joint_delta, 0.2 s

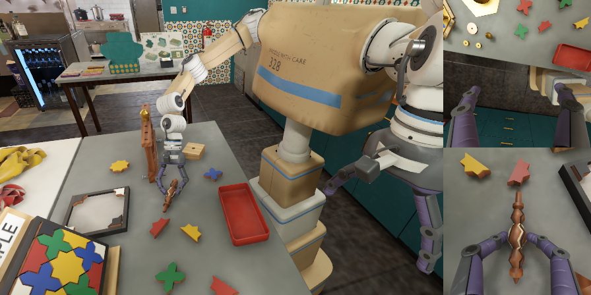R joints 59 18 -85 64 -41 -13 154, 486 -77 21, 27 42 -87, 84 -54 0, 30, tips 0 -23 146, 0 23 146. L joints -17 131 17 119 -65 30 -132, 307 432 321, 0 0 -100, 0 -100 0, 126, tips 0 75 146, 0 -74 147. Torso joints 586. Base. Camera 608 523 599, -39 -73 -56, -88 47 0

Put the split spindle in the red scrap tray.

R500500500500500500500483t500503500i500497500
